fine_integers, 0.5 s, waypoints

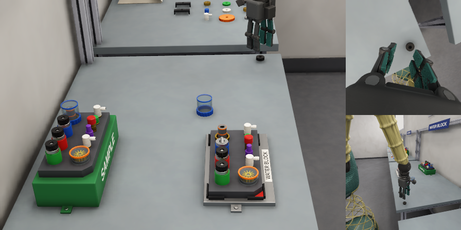R 408 -512 936, 0 1 -100, -96 -26 -1, 45. Camera 1275 919 1684, -31 -80 -52, -92 39 -5
40815,-51231,93555,-24878,18971,61,4490

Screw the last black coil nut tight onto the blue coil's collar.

39531,-52888,91988,-26183,17220,-22,4438
